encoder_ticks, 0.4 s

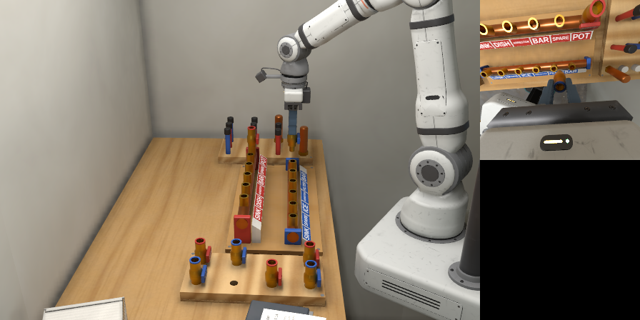R joints 3 7 118 0 55 -35, 468 -19 191, 0 1 -100, 54 -84 0, 23. Torso joints 473. Base. Camera -246 1136 749, 55 -71 -43, -80 -61 -2
2080,2124,3395,2052,2673,1645,23,473,0,0,2048

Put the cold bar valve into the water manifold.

2131,2172,3374,2047,2644,1597,15,473,0,0,2048
